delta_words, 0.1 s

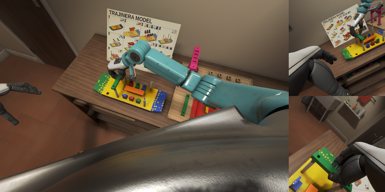R -131 532 377, -5 100 2, -95 -5 32, 13, tips 15 32 125, 21 60 125, 4 60 125. L -415 417 173, 29 96 -8, -27 0 -96, 96, tips 15 12 123, 21 -106 124, 4 -106 125. Base. Head -17 63. Camera 680, 0 89 45, 100 0 0

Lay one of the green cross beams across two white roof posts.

R down 7 close 12t502517494i500490497m500493498 L tipaway 0 B500500500 E501499
